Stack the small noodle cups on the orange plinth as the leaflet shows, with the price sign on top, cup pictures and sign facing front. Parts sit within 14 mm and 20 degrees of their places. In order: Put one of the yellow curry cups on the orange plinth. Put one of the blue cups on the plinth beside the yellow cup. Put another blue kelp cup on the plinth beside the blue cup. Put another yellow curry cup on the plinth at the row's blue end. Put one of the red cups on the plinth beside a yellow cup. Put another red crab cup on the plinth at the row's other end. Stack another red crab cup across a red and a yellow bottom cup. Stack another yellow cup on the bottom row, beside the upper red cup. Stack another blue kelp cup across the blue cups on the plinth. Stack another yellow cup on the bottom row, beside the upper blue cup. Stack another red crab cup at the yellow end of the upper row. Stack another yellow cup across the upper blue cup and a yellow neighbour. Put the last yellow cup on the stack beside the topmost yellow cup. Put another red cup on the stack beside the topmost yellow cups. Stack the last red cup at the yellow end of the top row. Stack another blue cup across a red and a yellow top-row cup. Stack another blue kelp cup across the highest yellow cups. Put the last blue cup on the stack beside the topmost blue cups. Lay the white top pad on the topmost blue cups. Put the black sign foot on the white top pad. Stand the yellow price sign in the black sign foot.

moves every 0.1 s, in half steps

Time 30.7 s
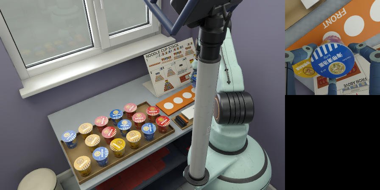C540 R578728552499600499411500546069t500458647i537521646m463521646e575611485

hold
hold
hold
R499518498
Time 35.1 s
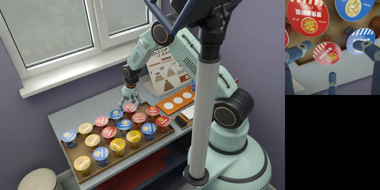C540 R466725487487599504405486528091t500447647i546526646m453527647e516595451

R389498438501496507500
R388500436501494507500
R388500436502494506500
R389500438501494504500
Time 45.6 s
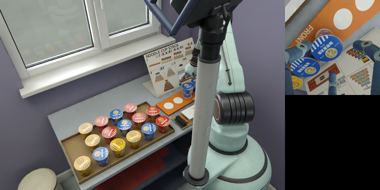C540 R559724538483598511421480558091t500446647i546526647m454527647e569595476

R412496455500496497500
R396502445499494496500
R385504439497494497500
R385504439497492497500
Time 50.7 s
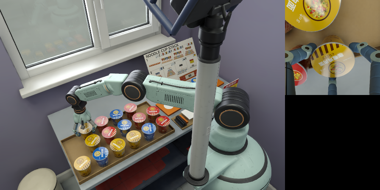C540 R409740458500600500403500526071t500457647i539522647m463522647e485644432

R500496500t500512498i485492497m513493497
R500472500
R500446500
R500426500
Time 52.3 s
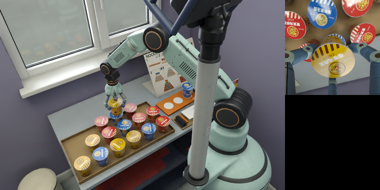C540 R455713481499600500405499530069t500458647i538522647m463521646e509596444

R608496557500506500500
R608496557500506497500
R607496555500504497500
R607496555500504497500
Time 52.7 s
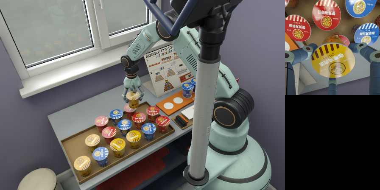C540 R479712494499600500406499534069t500458647i538522647m463521646e522589450

R611496557500506497500
R610496555
R610496555502504499500
R611496557502504499500
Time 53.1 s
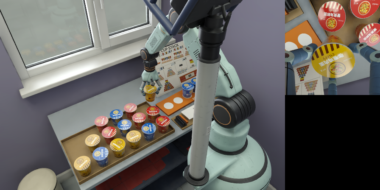C540 R503712506499600500407499537069t500458647i538522647m463521646e534585456

R608496557499504498500
R600496550499504498500
R586498544
R567498534502502499500
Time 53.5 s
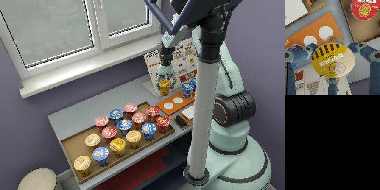C540 R524711517499600499408499539069t500458647i538522647m463521646e546584462

R545498524
R522498513
R505500503
hold
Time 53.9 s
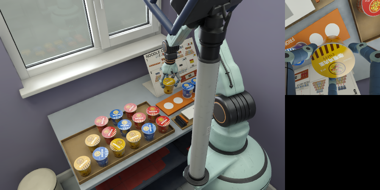C540 R528711519500600500408500539069t500458647i538522647m463521646e549585463

hold
hold
B499495500
B498487500
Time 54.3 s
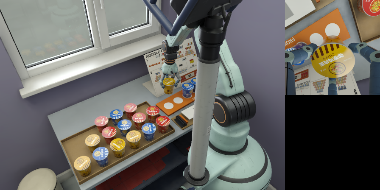C540 R529711519500600500408500539069t500458647i538522647m463521646e549585463

B497480500
B497474500
B497471500
B497472500
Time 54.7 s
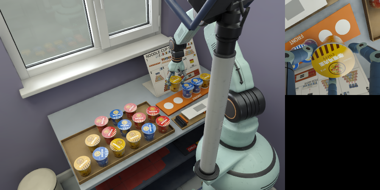C540 R540711525500600500408500539069t500458647i538522647m463521646e559585468

B497477500
B498484500
B499492500
hold
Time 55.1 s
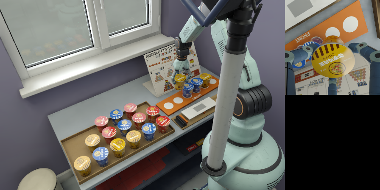C540 R546711528500600500408500539069t500458647i538522647m463521646e566585472

hold
hold
hold
hold
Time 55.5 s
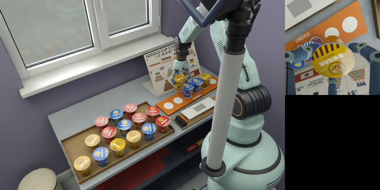C540 R545711527500600500408500539069t500458647i538522647m463521646e566585471

R500522500
R500546500
R501562502
R501566502
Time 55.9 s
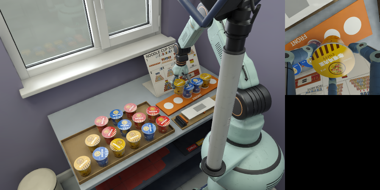C540 R545722527500600500408500539069t500458647i538522647m463521646e564590476

R500558500i488490497
R499544498
R499522498
hold
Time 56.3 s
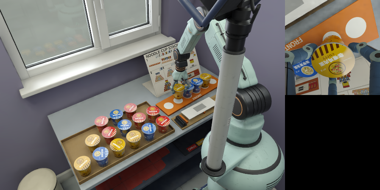C540 R545729527500600500408500539069t500458647i538521647m464521646e563596480

hold
R500518500
R500536500
R500536500i487492497
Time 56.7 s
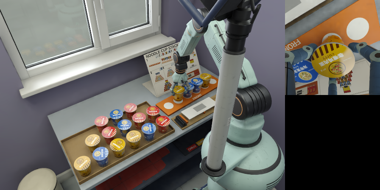C540 R545733527500600500408500539069t500458647i538521647m464521646e562598482

R500526500
R500518500
R500510500
R500506500
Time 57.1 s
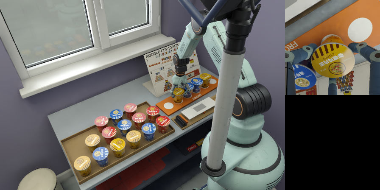C540 R545738527500600500408500539069t500458647i538521646m464521646e561601483

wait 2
Rt500505499i493496499m506496499
Rt500499500i500500501m501500500
Rt500498500i502501500m498501500
Rt500496500i503502500m496502500
Rt500489500i509505499m491505500
Ri508505500m491505500
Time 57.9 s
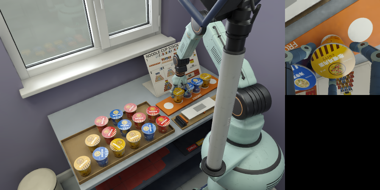C540 R545738527500600500408500539078t500453647i542523647m460523646e561602483

Rt500493500i505503500m494504500
hold
R500488500m499500500
R499466498
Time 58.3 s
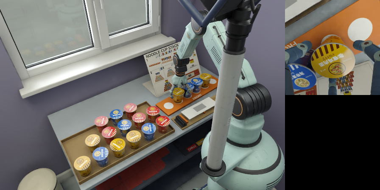C540 R545737527500600500408500539091t500446647i547527647m454527646e561601483

R495452488500502500500
R489452475500506500500
R481464461500512500500
R474476446500518500500
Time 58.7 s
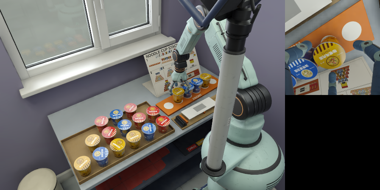C540 R543727522500600501410499544091t500446647i547527647m454526646e561592477

R465488430500528500500
R456496411497538500500
R451500399498546501500
R449502393498554501500
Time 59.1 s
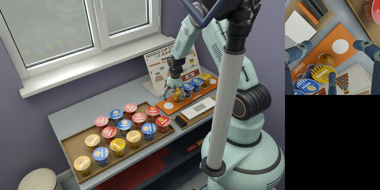C540 R534726504500600501426500567091t500446647i547527647m454526646e555586468

R447504392498556501500
R447506392498554501500
R451506399498548501500
R455504406498540501500
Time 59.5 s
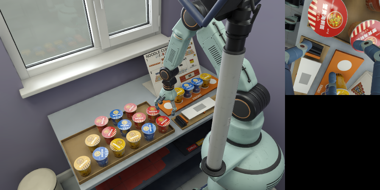C540 R523727480500600501458499591091t500446647i547527647m454526646e545583457

R464504423498530501500
R474504443498518501500
R484502466498510501500
R494502487
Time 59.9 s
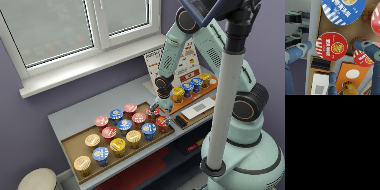C540 R517727468500600501473499596091t500446647i547527647m454526646e540582450

hold
R500500500
hold
hold
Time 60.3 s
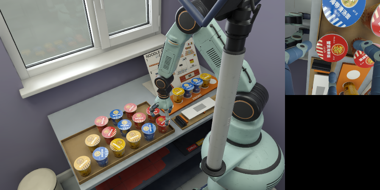C540 R517727467500600500474500596091t500446647i547527647m454526646e540582450

R502522499
R502542499
R500544500
R500538500
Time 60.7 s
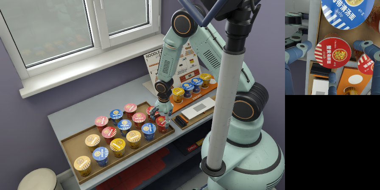C540 R517734467500600500474500596091t500446647i547527647m454526646e536588453

R500532500
R500524500
hold
hold
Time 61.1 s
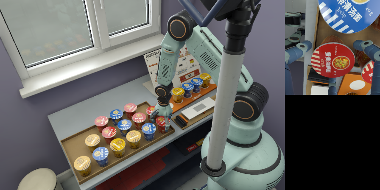C540 R517739467500600500474500596091t500446647i547527647m454526646e533592455

hold
hold
Rt500505500i496498500m505498500
hold
Rt500505500i496498500m505498500
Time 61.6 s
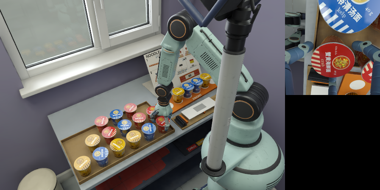C540 R517739467500600500474500596084t500450647i544525647m457525646e533592455

Rt500505500i496498500m504497500
R500502500t500505500i496498500m504497500
Rt500505500i496498500m504497500
Rt500505500i496498500m504498500
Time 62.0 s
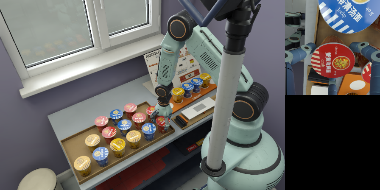C540 R517740467500600500474500596074t500456647i540523647m461522646e533592456

Rt500505500i496498500m504498500
Rt500501500i496498500m500500501
Rt500503499i496498499m504498499
Rt500507498i491495498m509494498
Rt500511498i487492497m515491497
R500496500
R501474502m513493497
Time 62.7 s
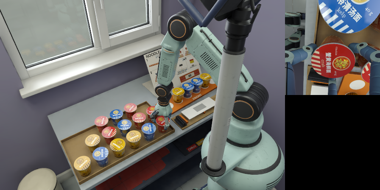C540 R517739467500600500473500596069t500458646i538522646m463521646e533592455

R505454506
R516446518
R529448533
R545454551500502500500
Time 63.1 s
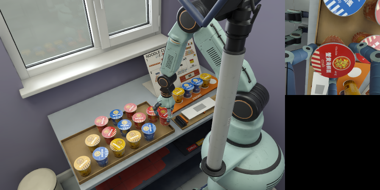C540 R522727472500600500474499596069t500458646i538522646m464521646e542583453

R559460568
R570464580499504498500
R578466589
R581468592502504499500
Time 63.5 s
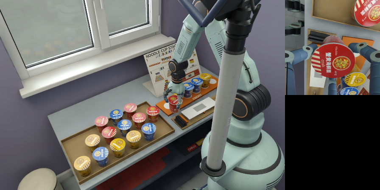C540 R535720487499600499476500597069t500458646i538522646m464521646e556578458

R582468593502504499500
R583472595500504497500
R583478595500504497500
R585484596502506499500
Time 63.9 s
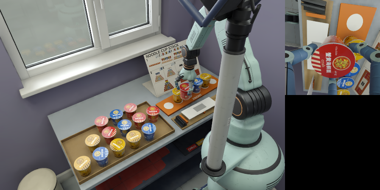C540 R555713511499600499479501598069t500458646i538522646m464521646e569578465

R586490598503506497500
R586496598502506496500
R585500596502504499500
R585500596502504499500
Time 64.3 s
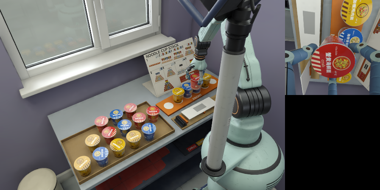C540 R574712532499600500483500599069t500458646i538522646m464521646e579583474

R585500596502506499500
R585502596502506499500
R585502596502504499500
R585502596502504499500
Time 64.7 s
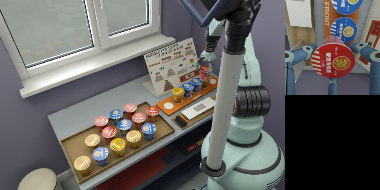C540 R593713554499600499487501599069t500458646i538522646m464521646e589594484

R582502593502504499500
R573504583502504499500
R562510573
R551518561502502499500m511492497
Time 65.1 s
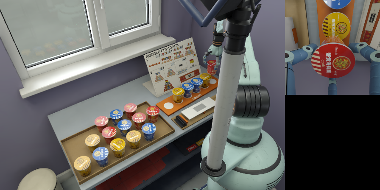C540 R607714570499600499489501599069t500458646i538522646m464521646e598611493

R544530550
R528544532
R515556517
R507556508
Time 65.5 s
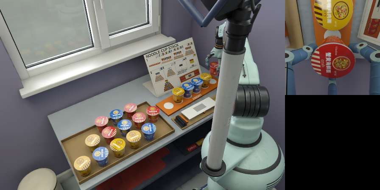C540 R614725577500600499489501599069t500458647i538522646m463521646e602626498

R501550502
R498528501
hold
hold
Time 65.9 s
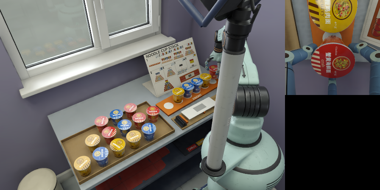C540 R614730578500600500489500599069t500458647i538522646m463521646e602631499

hold
R500518497
R500534494
R500534497
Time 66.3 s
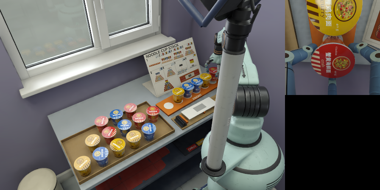C540 R614734577500600500489500599069t500458647i538522646m463521646e602633500

R500528500
R500518500
R500510500
hold
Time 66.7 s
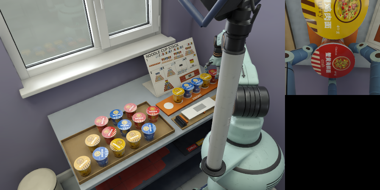C540 R614738577500600500489500599069t500458647i538522646m463520646e602636500

R500502500
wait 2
Rt500507498i491495498m509495498
Rt500503500i497498500m503498500
Rt500499500i501500500m499500500
Rt500497500i503502500m497501500
Rt500495500i504502500m496502500
Rt500488500i510506500m491506500
Rt500491500i507504500
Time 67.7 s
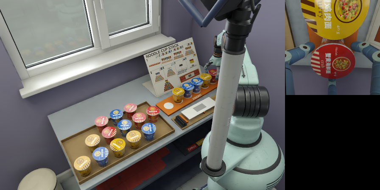C540 R614738577500600500489500599085t500449647i544525647m457524647e602636500

Ri504503500m495504500
Rt500499500
hold
R500496500
R499476498
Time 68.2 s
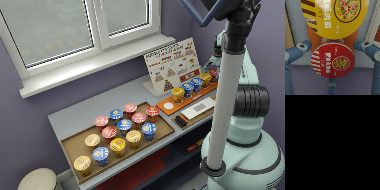C540 R614737577500600500489500599091t500446647i546527646m454527647e602636500

R495456494
R481454485
R466460474500498500500
R450470461500496500500
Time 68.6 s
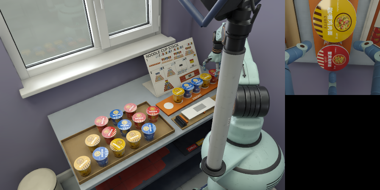C540 R608728573500600501488499599091t500446647i546527646m454527647e600624498

R437480449500496500500
R420490437500494500500
R410496428497492500500
R403498423497492500500
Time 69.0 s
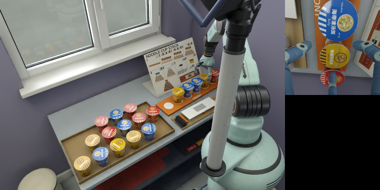C540 R590726558500600500484500599091t500446647i546527646m454527647e590608492

R403498423498490501500
R402500421498488501500
R404500422498490501500
R403500423498490501500
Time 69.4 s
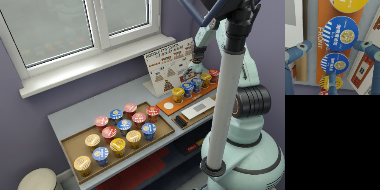C540 R572726543500600501477500597091t500446647i546527646m454527647e578598485

R402500421498488501500
R403500423498488501500
R403500423498488501500
R402500421498488501500
